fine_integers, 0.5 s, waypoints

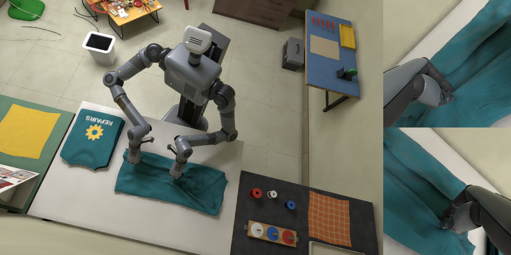R 565 9 39, -6 -3 -100, 91 41 -7, 0, tips 16 42 124, 24 51 125, 6 51 126, -13 47 121. L 497 225 36, -7 -2 -100, -96 -27 7, 0, tips 15 -39 124, 24 -49 125, 6 -49 125, -13 -48 121. Base. Camera 728 310 1324, -38 -12 -92, -56 82 13
56479,891,3873,-16777,-26066,886,0,1570,4159,12393,2378,5057,12464,560,5059,12585,-1260,4743,12089,49680,22545,3590,24601,-18538,-666,0,1533,-3868,12401,2367,-4943,12461,560,-4902,12528,-1261,-4760,12133,0,0,0

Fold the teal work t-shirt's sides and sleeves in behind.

56934,1087,3908,-16788,-26083,862,8,2367,8376,9869,2187,2815,11273,560,3561,11714,-1303,4767,12087,50092,22734,3668,24615,-18551,-642,0,2353,-8140,9978,2171,-2389,11072,560,-3483,11659,-1263,-4785,12129,1,0,3
